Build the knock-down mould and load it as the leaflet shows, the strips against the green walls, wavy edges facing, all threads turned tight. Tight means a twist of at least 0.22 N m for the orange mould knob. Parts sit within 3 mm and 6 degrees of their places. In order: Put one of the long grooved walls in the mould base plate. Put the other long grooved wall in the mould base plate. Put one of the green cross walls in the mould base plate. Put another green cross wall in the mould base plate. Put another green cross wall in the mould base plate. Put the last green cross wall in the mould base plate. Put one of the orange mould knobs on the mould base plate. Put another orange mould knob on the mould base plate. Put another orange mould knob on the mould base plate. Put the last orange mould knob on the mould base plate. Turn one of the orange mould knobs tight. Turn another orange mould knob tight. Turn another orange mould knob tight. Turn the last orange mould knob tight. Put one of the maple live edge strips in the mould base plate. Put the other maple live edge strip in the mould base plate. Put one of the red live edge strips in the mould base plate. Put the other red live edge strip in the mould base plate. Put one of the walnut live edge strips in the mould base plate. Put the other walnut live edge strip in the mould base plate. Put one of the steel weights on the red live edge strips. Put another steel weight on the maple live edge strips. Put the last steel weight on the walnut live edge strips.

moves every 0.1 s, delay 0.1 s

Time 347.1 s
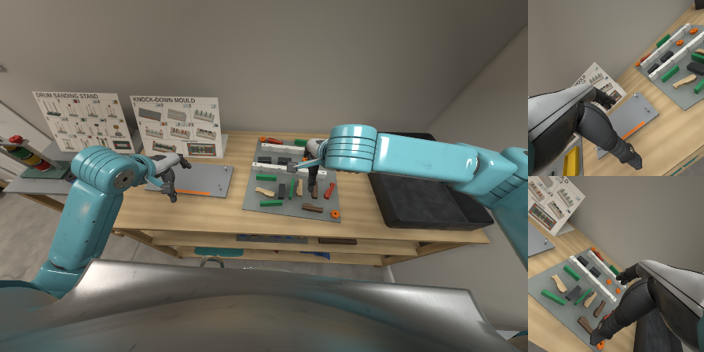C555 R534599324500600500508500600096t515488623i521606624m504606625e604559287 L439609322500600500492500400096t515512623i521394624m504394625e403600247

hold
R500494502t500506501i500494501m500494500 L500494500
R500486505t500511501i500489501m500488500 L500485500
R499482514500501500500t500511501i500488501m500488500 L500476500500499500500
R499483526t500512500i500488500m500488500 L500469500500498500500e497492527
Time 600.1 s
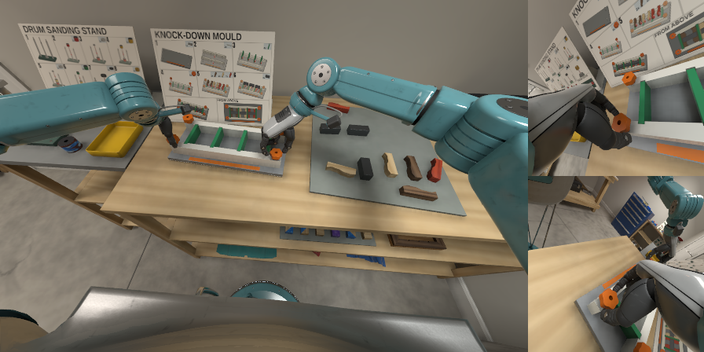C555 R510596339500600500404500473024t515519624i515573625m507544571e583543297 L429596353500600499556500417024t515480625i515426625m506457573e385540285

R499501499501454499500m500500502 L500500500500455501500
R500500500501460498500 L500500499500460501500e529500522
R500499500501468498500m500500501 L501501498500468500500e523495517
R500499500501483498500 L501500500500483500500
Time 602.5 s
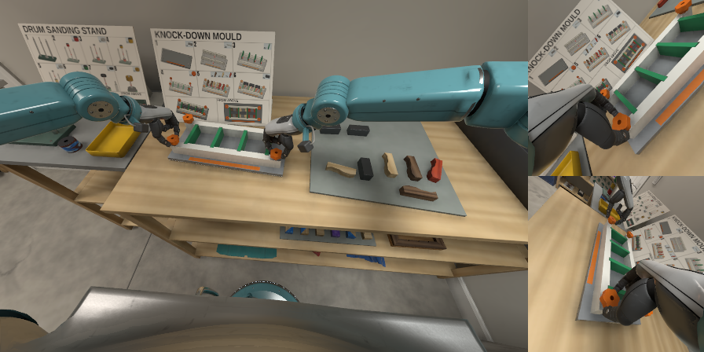C555 R512597339501600500424501565016t514525624i515568625m506544564e592528293 L429597354499600500463500407017t515474624i515430625m506456564e377536274

R498499499501537500500t505519495i503484496m500501499 L501500499499536500500t503479494i503523493m500499499
R498499499501539500500t505522494i503481494e482501507 L501499499499539500500t503476493i504525492
R497499499501541501500t504523493i503480494 L501499499500541500500e512512517
R497499500501546501500t505524493i503479493 L502499499500546500500
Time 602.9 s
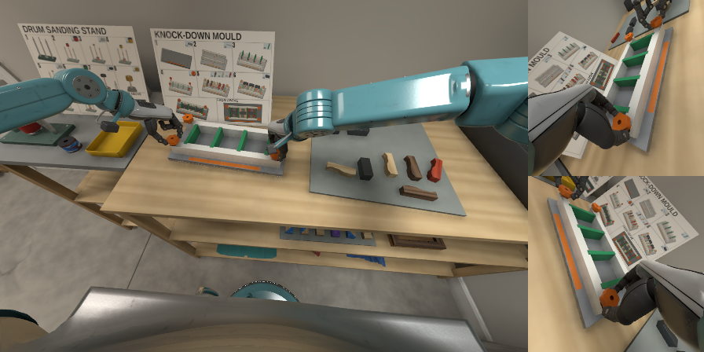C555 R512597339501600500470501595017t515525624i515568625m506545563e588526295 L429597354499600500420499440017t515475624i515431625m506455563e378538277

R497499500501552500500e457503511 L501500498499552500500i503524492
R498499501501556500500t506523493 L501500498499556500500
R497499501501558499500i503480494 L501500498499557500500t504477493i503523493
R497499501501546499500e458509504 L501499498499545500500
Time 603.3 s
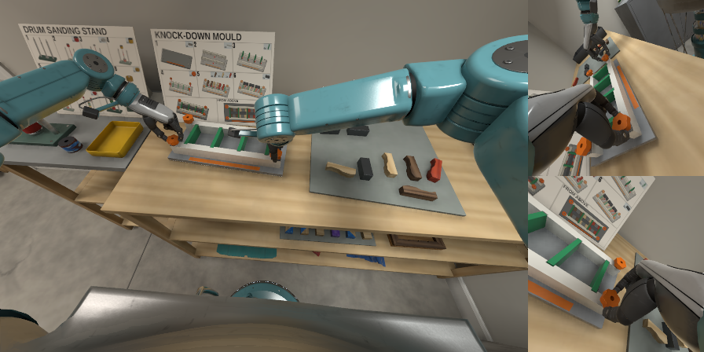C555 R512597338500600499544501590017t514524624i515568625m506545563e572529300 L429597354500600501401500510017t514475624i515431625m506455563e389543289

R498499501501523499500 L501499498498523501500t504478493i504522493
L500499497
R498499502501501500500 Lt502479494i503520494
Rt506522494i503481494 Lt503477493i503521493
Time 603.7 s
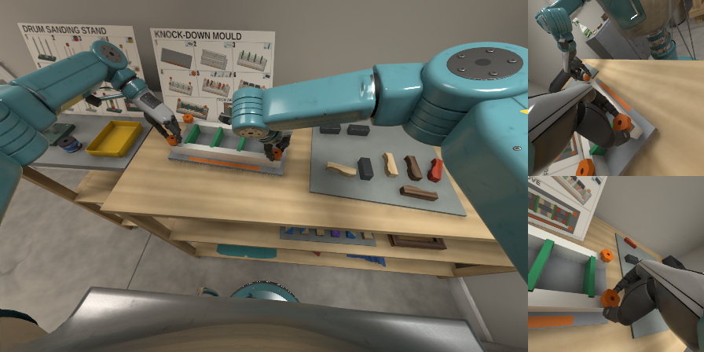C555 R511597338501600499569500572016t513525624i515568625m506545563e562531300 L430596354501600501408501539018t515476624i516432625m506455563e401543298

R498499503501499501500t504511498i502490498 L499499497499499501500t501488497i501511497
R497499503502497501500t501500500i500499500 L499499496499497502500t501500500i501500500
R497498504502485501500t500499500i500501500 L499499496499486502500t501501500i500499500
R497499503501467501500t501499500i500501500 L498500498499468502500t501500500i500498500e468497475
